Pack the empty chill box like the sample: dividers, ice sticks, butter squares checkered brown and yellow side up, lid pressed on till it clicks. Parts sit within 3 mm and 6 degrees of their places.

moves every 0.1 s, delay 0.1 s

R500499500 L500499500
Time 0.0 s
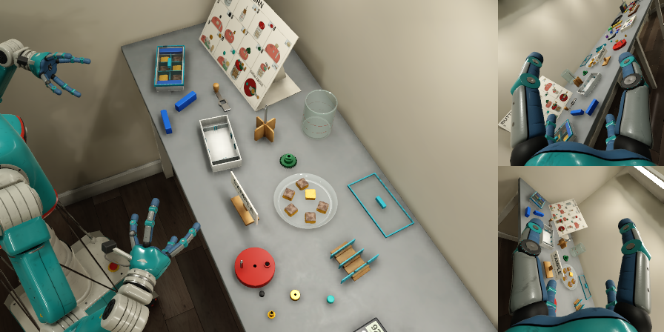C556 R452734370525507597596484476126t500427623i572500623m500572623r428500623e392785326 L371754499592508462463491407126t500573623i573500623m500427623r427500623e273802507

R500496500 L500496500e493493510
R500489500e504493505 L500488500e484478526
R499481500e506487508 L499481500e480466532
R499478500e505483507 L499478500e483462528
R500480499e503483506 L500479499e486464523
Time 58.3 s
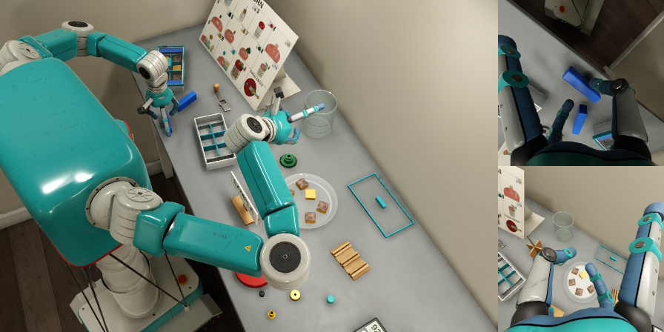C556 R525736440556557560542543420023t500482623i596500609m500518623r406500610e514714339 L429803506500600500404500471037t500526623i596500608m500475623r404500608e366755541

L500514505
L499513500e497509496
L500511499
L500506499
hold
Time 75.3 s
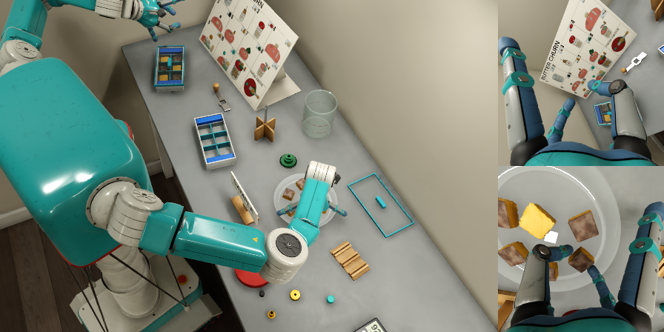C556 R543815417500600500498500400035t500475623i596500609m500523622r407500611e514740353 L443736542570557542537521410031t500522623i595500610m500478623r404500609e343721552

Rm500503501r498500498
Rm500503501
Rt500504500m500498501r497500497 Lt500504501m500496500
Rt500505500m500497501r497500497 Lt500508501m500493500
Rt500505500m500496500 Lt500507500
Rt500502499m500497499
Rt500505498i499500501m500493497r499500499
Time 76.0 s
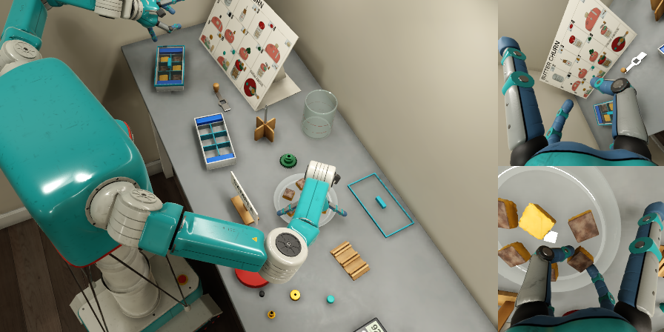C556 R543815417500600500498500400028t500479623i596500609m500520623r407500611e514740353 L443736542570557542537521410044t500529623i595500610m500472623r404500609e343721552

R499500499i496500503r501500501
R500498499i495500504r502500502 L500499498499501500500
R500489499r503500502 L501498493493504500500
R498477501501501500500i495500504r503500503 L503497487486507500500
R489466508506502504500i495500504 L504498482483509499500
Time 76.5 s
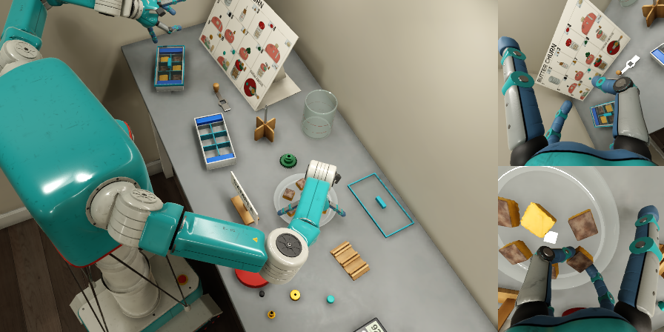C556 R543812417500600500498500400026t500480623i591500613m500519622r409500613e514739353 L443736539572560535534515407046t500530623i595500610m500471623r404500609e342721551

R479460515512503509500r504500502 L505499478483510499500
R475459518514504512500i498500501 L505499476483510499500
R473461519514504513500i501500499r503500502 L506499476483509499500
R472462521514503513500i501500499r504500502 L506500476484509498500
R471462521514503513500i498500501 L506501476484510498500
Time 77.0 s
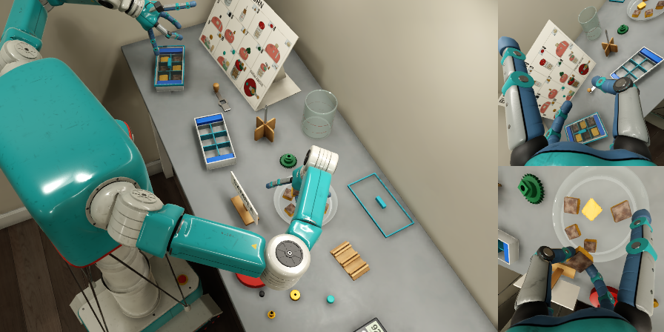C556 R530791426482596522489521403026t500480623i587500616m500519622r414500616e514734347 L447736527576565502517483403046t500530623i595500610m500471623r404500609e342723551

R470464522514504513500 L505502477483510497500
R470465522514504513500 L506502477483509497500
R470467523514503513500i497500502m500495499 L506503476483509497500
R469468524513503514500 L506502476483509497500
R467469525513503514500 L506502477484509496500
